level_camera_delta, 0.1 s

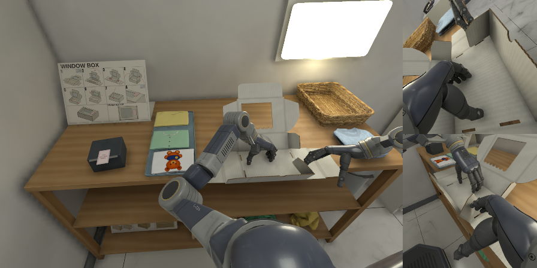R 407 558 435, -47 79 -40, -65 0 76, 96, tips 15 -12 123, 21 105 124, 4 107 125, -12 107 121, -28 103 103. L 223 603 537, 0 100 1, -98 1 -21, 76, tips 15 -1 124, 21 -91 125, 4 -93 125, -12 -92 122, -28 -93 108. Base. Camera 1400, -1 65 76, 100 2 0

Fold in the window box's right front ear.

R471513483501500499500t500500500i500502500m500499500r500500500l500502500 L498515499499500501485t500493500i500503500m500501501r500500500l500499499 B500500500
